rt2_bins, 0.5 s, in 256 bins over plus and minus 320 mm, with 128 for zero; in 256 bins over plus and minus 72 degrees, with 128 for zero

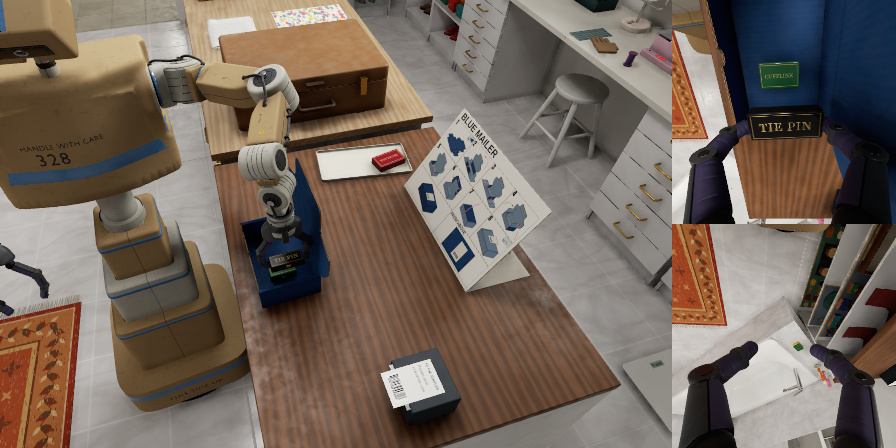R 372 -185 1016, 34 20 -92, -4 98 20, 61, tips 0 -39 146, 0 39 146. L 457 377 984, 0 0 -100, 8 100 0, 80, tips 0 51 146, 0 -46 147. Base. Camera 1122 221 1865, -61 26 -75, 39 92 1

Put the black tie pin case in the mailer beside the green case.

0 128 128 128 128 128 128 132 128 128 128 128 128 128 127 128 114 128 128 129 123 128 128 128 128 128 128 128 128 128
